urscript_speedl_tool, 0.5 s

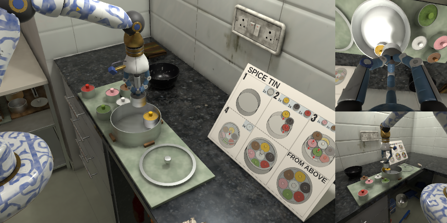R -105 610 917, 1 100 0, -13 0 99, 8, tips 0 -10 146, 11 7 146, -11 7 146. Base. Camera 766, 0 61 79, 100 0 0

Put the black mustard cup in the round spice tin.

speedl(in_tool([-0.063, -0.145, 0.023, 0.01, 0.01, 0.20]), a=5)
rq_move(255)
set_thumb([0.000, 0.000, 0.000])
set_index([0.000, 0.000, 0.000])
set_middle([0.000, 0.000, 0.000])
set_base([0.000, 0.000, 0.000])
